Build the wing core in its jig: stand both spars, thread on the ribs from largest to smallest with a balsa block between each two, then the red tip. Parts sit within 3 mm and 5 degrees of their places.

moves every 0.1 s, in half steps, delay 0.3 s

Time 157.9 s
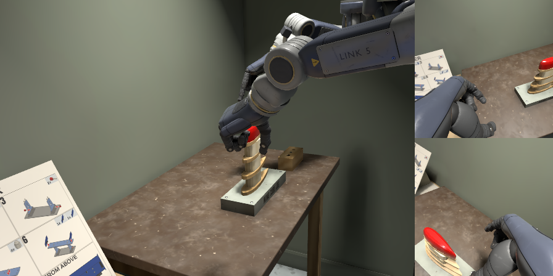C517 R535557531493596471403500524062t515494625i515599626m506543574r490540566l478539559e628525583 L518562429519590539590500456023t515480624i515427626m506457574r491460566l479461559e579501337

Re502500500
hold
hold
R504500497500498500500
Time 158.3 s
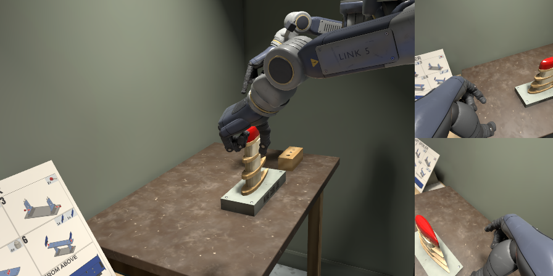C517 R538555542495595470401499513062t515494625i515600626m506543574r490540566l478539559e639525579 L518562429519590539590500456023t515480624i515427626m506457574r491460566l479461559e579501337

hold
hold
hold
hold
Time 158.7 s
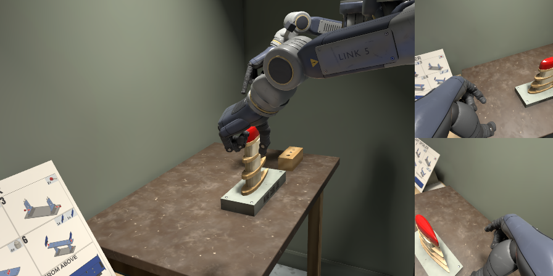C517 R538555542495595470401499513062t515494625i515600626m506543574r490540566l478539559e639525579 L518562428519590539590500456023t515480624i515427626m506457574r491460566l479461559e579501337

hold
hold
hold
hold
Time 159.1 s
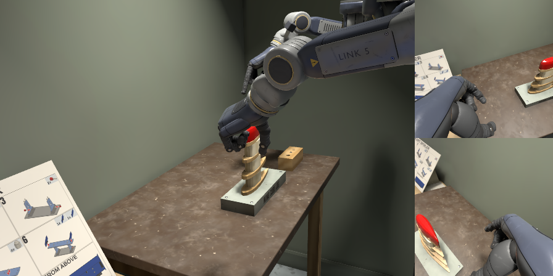C517 R538555542495595470401499512062t515494625i515600626m506543574r490540566l478539559e639525579 L518562429519590539590500456023t515480624i515427626m506457574r491460566l479461559e579501337

hold
hold
hold
hold
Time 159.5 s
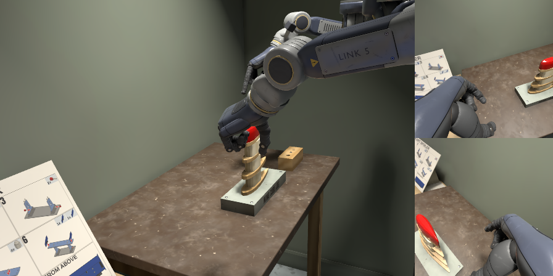C517 R538555542495595470401499512062t515494625i515600626m506543574r490540566l478539559e639525579 L518562429519590539590500456023t515480624i515427626m506457574r491460566l479461559e579501337

done
